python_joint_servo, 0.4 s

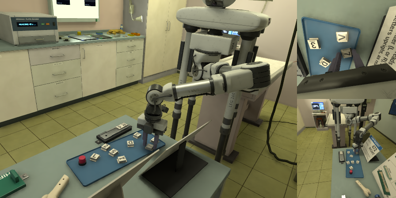R joints -51 106 101 118 81 72 -72, 667 -52 25, 1 -1 -100, -12 99 -1, 35. Torso joints 640. Camera 1306 279 552, -80 -44 -41, -52 85 8
arm.servo_j([-0.884, 1.841, 1.771, 2.068, 1.422, 1.262, -1.259])
arm.gripper.move(0.035)
torso.move(0.640)

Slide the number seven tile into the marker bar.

arm.servo_j([-0.882, 1.845, 1.773, 2.073, 1.429, 1.260, -1.266])
arm.gripper.move(0.019)
